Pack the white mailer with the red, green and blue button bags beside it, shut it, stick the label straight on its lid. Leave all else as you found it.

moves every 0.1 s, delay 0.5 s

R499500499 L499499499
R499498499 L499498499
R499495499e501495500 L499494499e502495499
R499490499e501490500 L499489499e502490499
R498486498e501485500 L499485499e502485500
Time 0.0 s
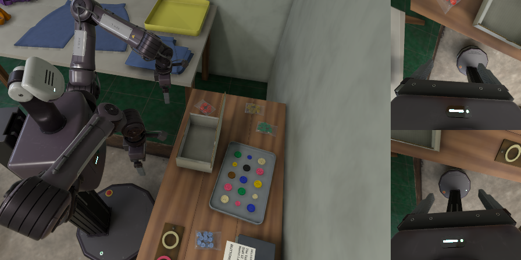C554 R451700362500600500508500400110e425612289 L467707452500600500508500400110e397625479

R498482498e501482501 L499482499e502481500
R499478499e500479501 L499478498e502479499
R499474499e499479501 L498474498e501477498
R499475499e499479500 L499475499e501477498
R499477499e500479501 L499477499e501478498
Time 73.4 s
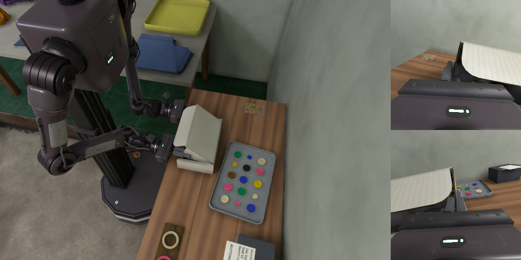C554 R494721379596500472472510405003e383682354 L503720432599500486486491401018e414686505

L503495520507514508500
L504493516507514508500
L505489511507514509494
L506484503507514510500
L508480496507514510491
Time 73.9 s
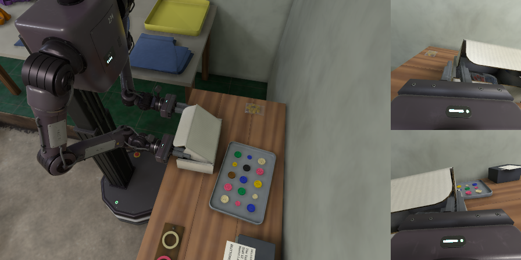C554 R494721379596500472472510404003e383682354 L495719439596508475475495403018e412678523

L510477493506514510500
L510477493506514510493
L509480490507514510500
L509483486508513510500
L510491477509513510500
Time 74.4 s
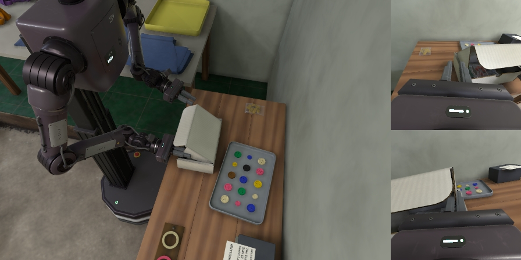C554 R494721379596500472472510404003e383682354 L498713444583529453451501413018e426662545

L511500469510512509500
L512506463512511509500
L512509459512512509500
L512510458512512509500
L511509459512511510500
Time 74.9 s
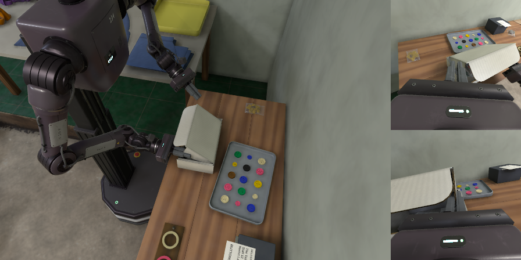C554 R494721379596500472472510404003e383682354 L504702438562551440430501428005e443650552

L508509464511510508500
L506510471509508506500
L502513480505505504500
L500515487502503502500
L499516491501501501500e504501491
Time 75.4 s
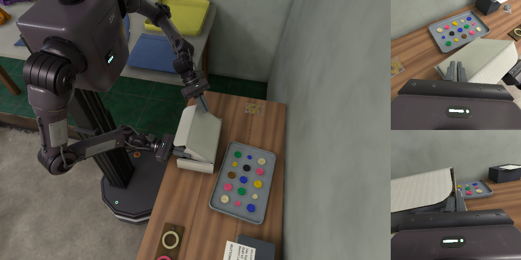C554 R494721379596500472472509404003e383682354 L512706418539572443417501445005e462667527

L499515493
L499509496
hold
L499500500
hold
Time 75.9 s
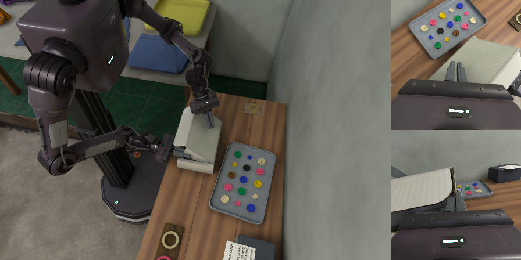C554 R494721379596500472472510404003e383682354 L515713405527581448411500454005e470670512

hold
R499500500500500500515
hold
hold
hold
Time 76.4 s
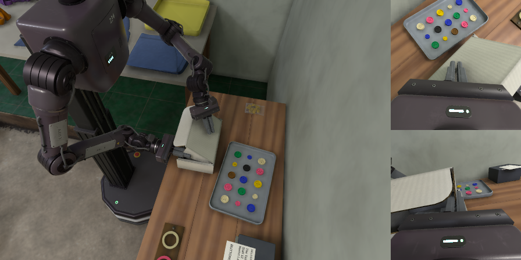C554 R494721379596500472472509404003e383682354 L515717403527581448411500454005e470671511

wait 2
R498499501
R492499503500499501500
R483499504499498502500
R470498506497498503500
R461498508496497503500e474489494
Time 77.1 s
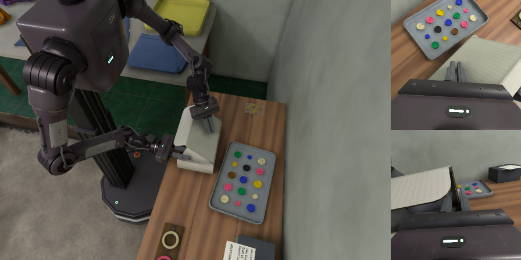C554 R494721379596500472472509404018e383682354 L515717403527581448411500453005e470671511

R458497511496496504500e471487495
R460495514496496504532e477487495
R476490524e488495503
R494484534499499501540e495505517
R504482538499500500540e498509524
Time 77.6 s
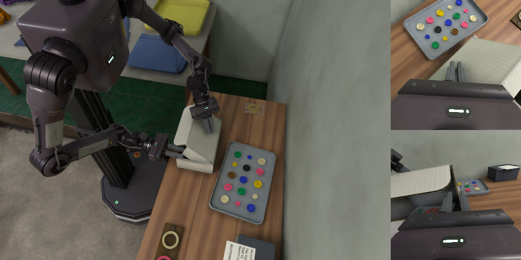C554 R482721382597504475475505403018e375678352 L515717403527581448411500453005e470671511

R507484535500500500533
R508488531
R508492526
R507495522
R507496518
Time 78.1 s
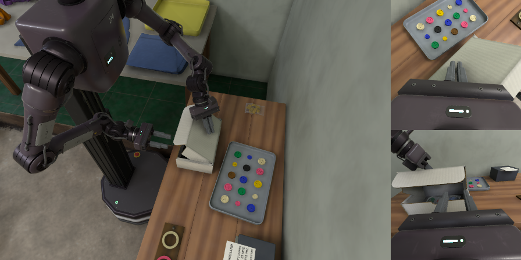C554 R472715396597507479479500402052e368677356 L515717403527581448411500454005e470671511

R509500509
R511504501
R511508497
R510512497
R510512497 L498501500
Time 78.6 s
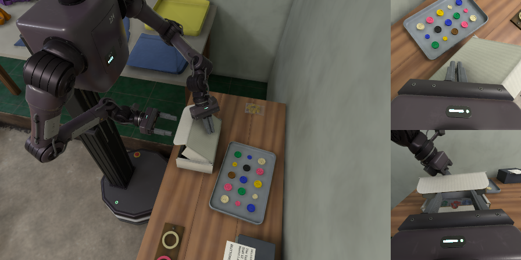C554 R477711410597507479479500402070e370681367 L515717403527581448411500454005e470671511

R511511497
R512509497
R514508497 L497502500
R515506497
R515504497
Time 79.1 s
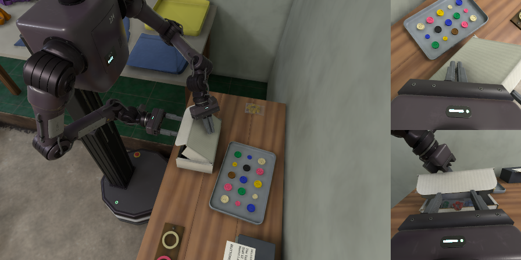C554 R483715409597507479479500402070e374683369 L515717403527581448412500453005e470671511

R509501498
R503499499
hold
hold
R498499500 L495504501
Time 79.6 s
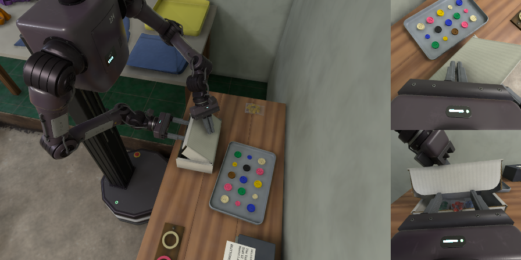C554 R491720408597508479479500402070e379685371 L515717403527581448412500453005e470671511

R497500500 L494506501
R496501500 L493509501
R495502500 L492511501
R494503500 L493512501
R494503501 L494512501
R494502501 L495511501
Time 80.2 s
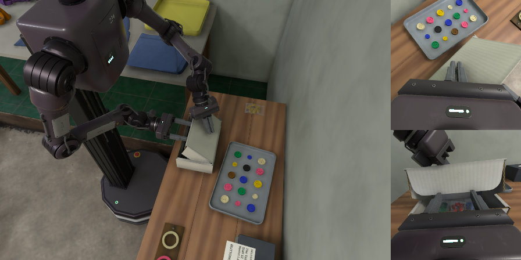C554 R491720408597508479479500402070e379685371 L514717403528581448412500453005e470671512

R494502501 L495511501
R495500500 L495511501
R496498500 L496510501
R493497501e500500498 L496509501
R489498502 L496509501
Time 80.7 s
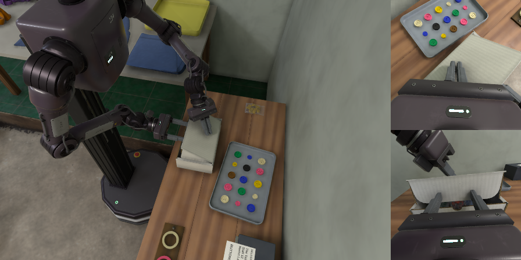C554 R488722408597507479479500402070e378684372 L512720404528580447412500453005e468671513

R492499501
hold
R498500500 L497502500
hold
hold
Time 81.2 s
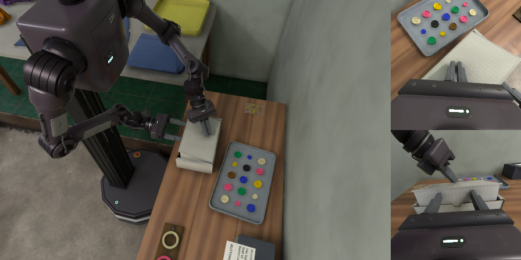C554 R485722409597507479479500402070e376684371 L512724404527581448412500453005e467672514

hold
hold
R499500499
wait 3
L495506500
R498499499500500499491 L494510501
R492494496 L495511501
R486489490499500500480 L497510501
R485486481497500501500 L497508500
R489485471494500501500 L497504501
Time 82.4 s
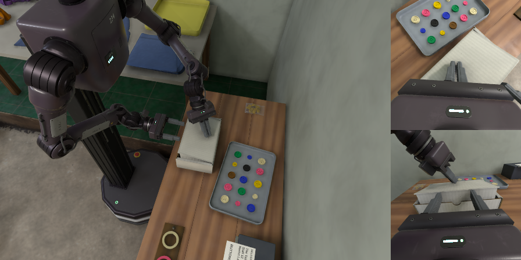C554 R484722409597507479479500402070e376684371 L512724404528581448412500453005e467672514

R500490462489499502500 L495499504499501499500
R510496455485498503500 L494492508496501498500
R514499452483498503500e510489463 L495482514492500496500
R514500452483498503496e511487464 L498476520490500495500
R513500453483498503500e510485467 L505480526493500496500
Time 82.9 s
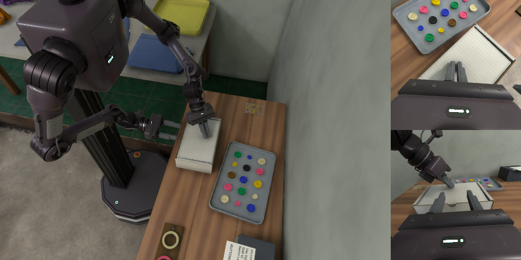C554 R479717403597507479479497402050e371680362 L511727404528580447412500453005e466672514

R512500453483498503492e509484469 L513486529496500498500
R512501453483498503500e509483470 L515492524
R512501452483498503495 L511496517
R511501452484498504500 L505497509
R510502454484497504496
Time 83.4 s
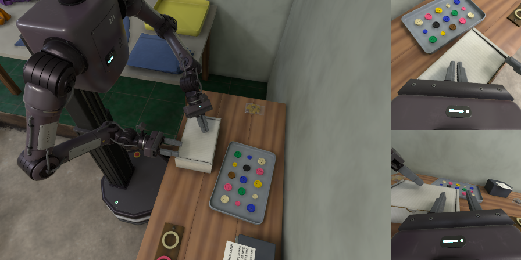C554 R485716377598507480484468407050e375673342 L510720411532572439411500454005e461667529

R510502455483497504500 L498499500
R509502456483497504496
R510502458484497504500
R510503459484497505497
R510502460484497505500
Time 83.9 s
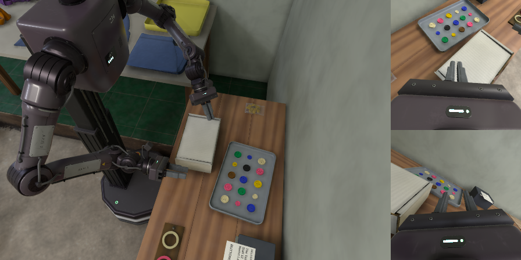C554 R491716351598508482491439421033e379663327 L516716421532571437411500454005e461663534

R510502461484497505500
R509503462483497505500
R509504463483496505500
R509504465484496505500
R509504466484497505500
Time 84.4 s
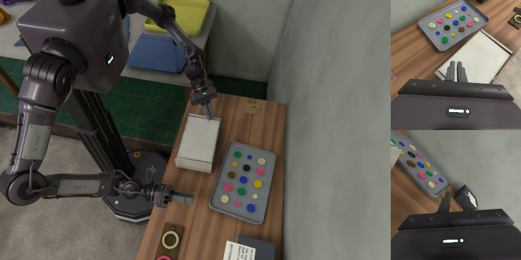C554 R497718327598511486501417444026e383654318 L516716421532571437411500454005e461663534

R510504467484497505500
R510504469484496505500
R512503475487497504500
R515503482491498503500
R517503491
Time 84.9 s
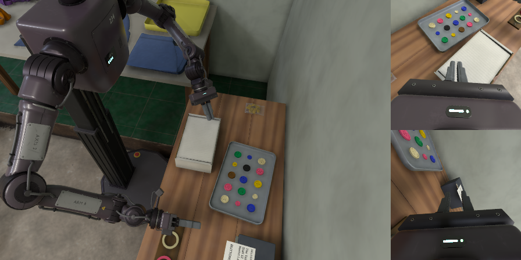C554 R503720306598516488512404473026e388651315 L515716421532571437411500454005e461663534

R516501496
R510500500
R503499501499500500500
hold
hold
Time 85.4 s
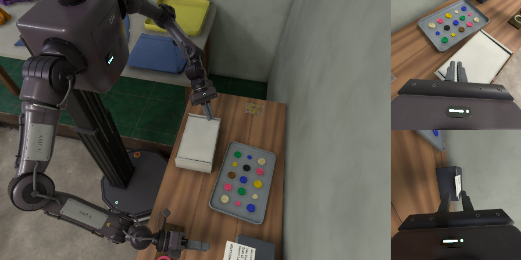C554 R510723291597521489520402497026e394653315 L515716421532571437411500454005e461663534

hold
hold
R499498502 L500500502
hold
R499498502
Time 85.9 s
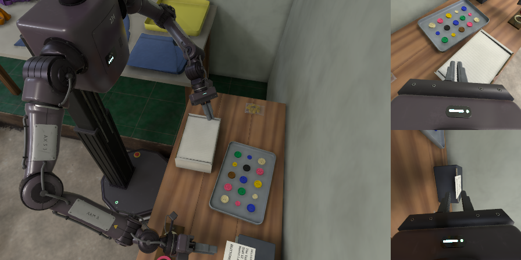C554 R514724290597521490521402498026e396654316 L515716421532571437411500454005e461663534

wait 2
R506500500500500500497
R512502498500500500495
R516502498
R517503498
R516502498500499500500
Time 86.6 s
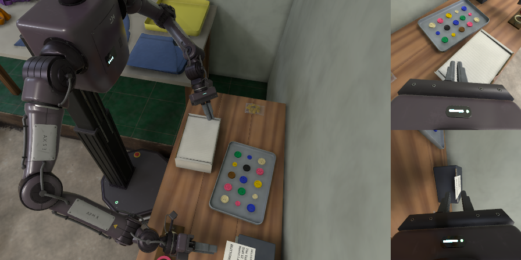C554 R514723291597521489521402498026e396654316 L516716421532571437411500454005e461663534

R513501498
R507500499
R501499501500500500497
hold
R498498501500500500480
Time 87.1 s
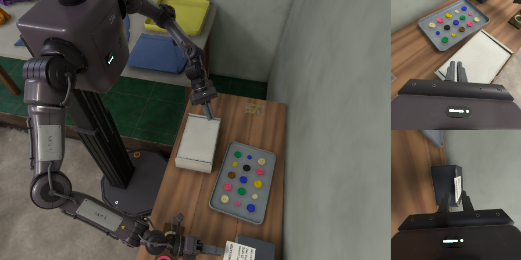C554 R522725289597521490521402497026e403658319 L516716421532571437411500454005e461663534

hold
hold
hold
R498503502
R496495502
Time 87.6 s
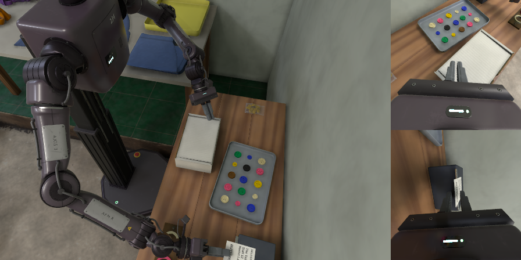C554 R525726288597521491521402497013e405659320 L516716421532571437411500454005e461663534

R492485504e490483488
R489475507
R488474512
R486482527500499499500
R485491540
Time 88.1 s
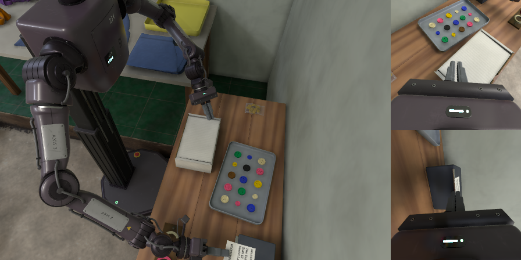C554 R525724288598520491520402497000e404658319 L516717421532571437411500454005e461663534

R484497548500499498500
R484497550
R483498551501499499500
R482497550
R482497550500499499500
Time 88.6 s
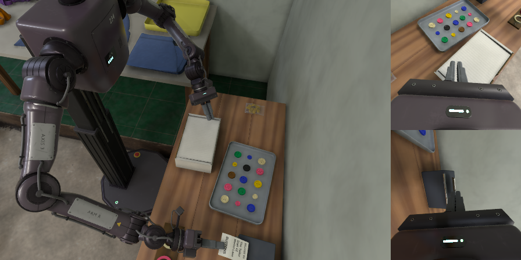C554 R518715297598520491520402497000e395648313 L515716421532571437411500454005e461663534

R483496550
R484496551500499500500
R484497551
R484498550499499500500e499515509
R485498551e501518511
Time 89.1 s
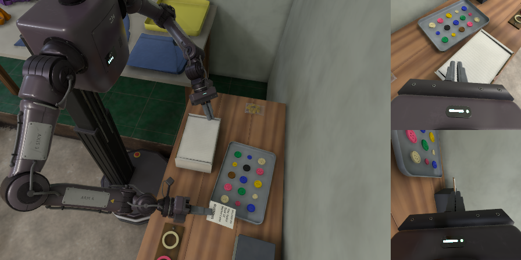C554 R510714324598519493519402497000e389648314 L516716421532571437411500454005e461663534

R487498551500499500500
R487499552500499500500
R488499552
R490500552500499500500
R492502552
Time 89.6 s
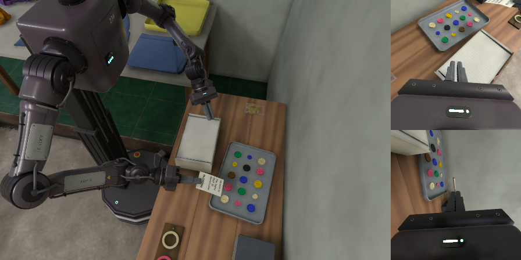C554 R501712351598519494519402498000e388655318 L516716421532571437411500454005e461663534

R494503551500499500500
R496504550499499501500
R497504547
R498504536
R499503524500499500500e507509517
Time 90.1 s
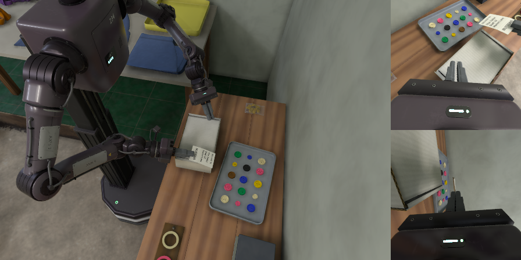C554 R496712380598520495520402498000e387670331 L516716421532571437411500454005e461663534

R499501511
R499500502 L499500499
hold
hold
hold
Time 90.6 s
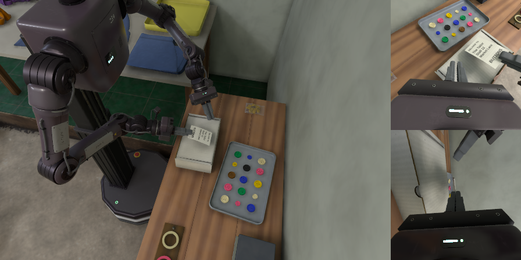C554 R495715404598521496521402499000e389680347 L516716421532571437411500454005e461663534

hold
hold
R499500499 L499499500
hold
hold
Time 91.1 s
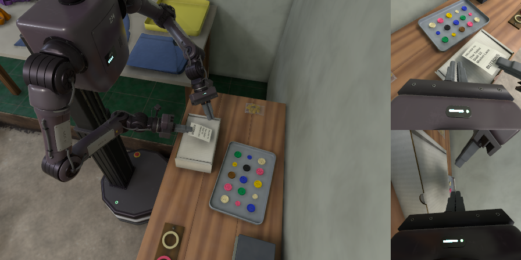C554 R495715406598521497521402499000e389680347 L516716421532571437411500454005e461663534

hold
R498507499 L499502490
R498515500 L498504479
R499516500 L498507468
R499514499 L499508463
R499512499 L498509469
R499510499 L498509480
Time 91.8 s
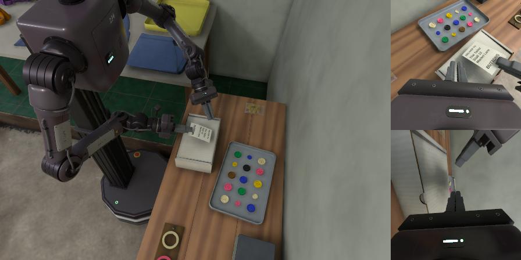C554 R494716405598521497521402499000e389680348 L516717420532571437411500454005e461664533

R498506500 L498509491
R498502501 L498509497
L499510500
R499499501500500500510 L499510500
R500498500 L499507500
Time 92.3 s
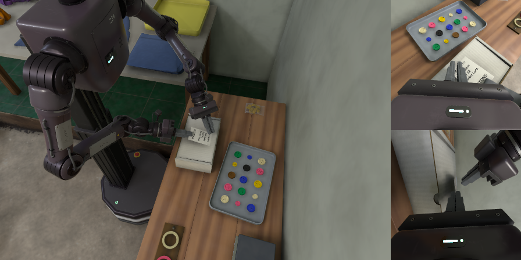C554 R495724405598521497521402499000e390682350 L515722404532571437411500454005e464671520

R499497500
R499497500
R497498500
R490497499
R482495499
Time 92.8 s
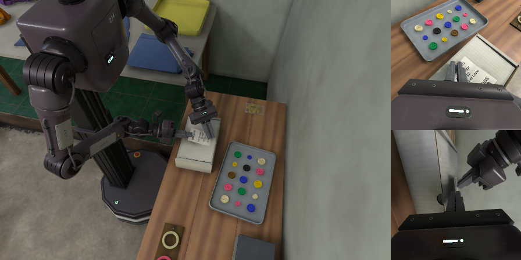C554 R494725405598521496521402499000e390682350 L515726403533570437411500454005e463672518

R478493497
R478491494500500500520 L498502500
R479486488 L496497501
R479481483500500500534 L492492502
R479477475 L487491502e500497507
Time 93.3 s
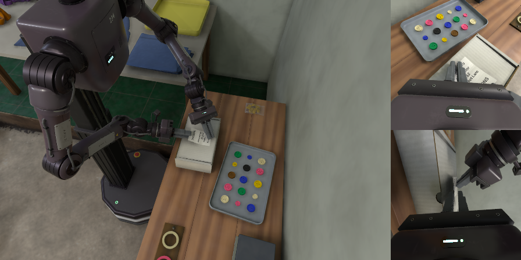C554 R491723405598521497521402499010e387681349 L515726403533570437411500454005e463672518

R481474470500501499526 L481495504
R485477474 L482500504
R490484482500500500500 L486504503
R496492492 L492507502
R499497498 L496509502
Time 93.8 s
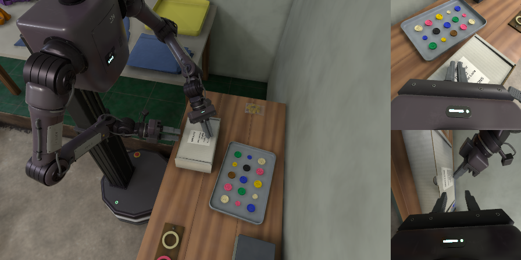C554 R479714397598522497521402499058e380673339 L512724404532571437411500454005e463672520

L498506501
L498502501
L496497501
L492492502
L488491503
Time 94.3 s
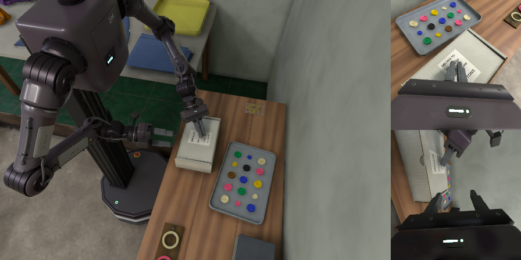C554 R475707389598521496521402499070e378665330 L506727405533571437411500454005e460672523

L483495504
L483500504
L487504503
L492508502
L495509501
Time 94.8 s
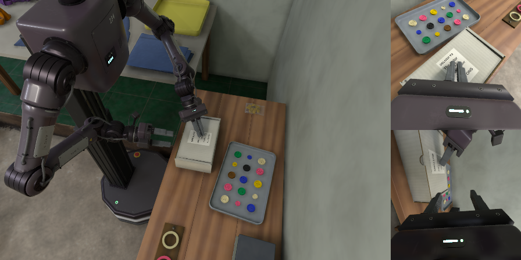C554 R475707389598521496521402499070e378665330 L503724405532571437411500454005e459671524

L497506501
hold
hold
hold
L496493502
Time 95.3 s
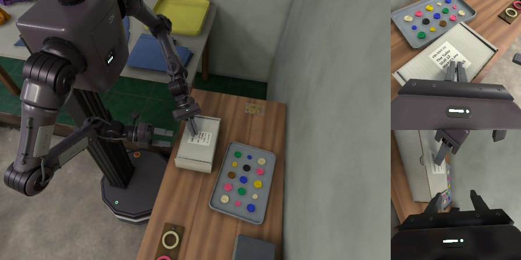C554 R475707389598521496521402499070e378665330 L498727407532571437411500454005e456672526

L495484504501500500513
L498475513
L500472524500500500535
L503474535
L506477542500500500540e501466534
L508479543500500500540
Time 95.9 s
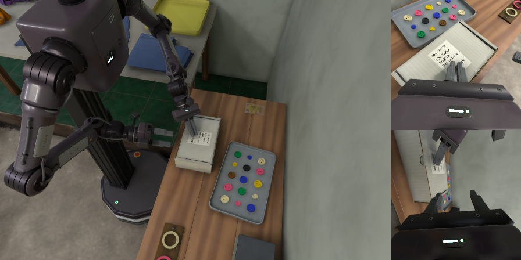C554 R475707389598521496521402499070e378665330 L497725407533571437411500454005e456671528

L508481540500501500537
L505486530
L503490520
L501494509
L500498502
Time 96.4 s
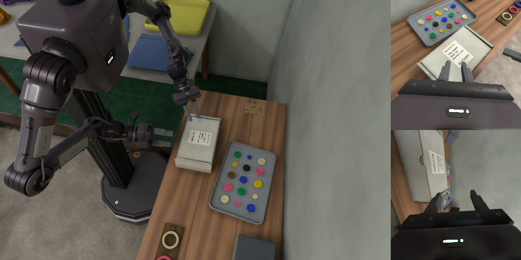C554 R475707389598521496521402499070e378665330 L499711424533571437411500454041e455656544

hold
hold
hold
hold
L498499499
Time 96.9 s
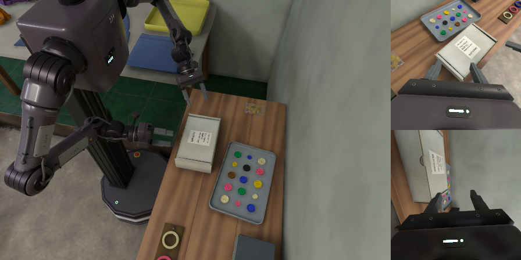C554 R475707389598521496521402499070e378665330 L501706436532571437411500455070e454645551

hold
hold
hold
hold
hold
hold
